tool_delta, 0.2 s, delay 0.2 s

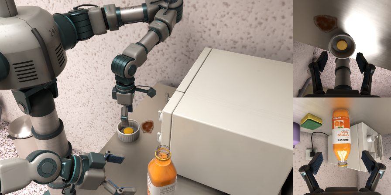R -49 558 410, 80 53 29, -33 -1 94, 96. L -73 633 726, 0 100 0, -12 0 -99, 74. Camera 728, 0 60 80, 100 0 0

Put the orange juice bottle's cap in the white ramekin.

R500500500 L500500453501500501522
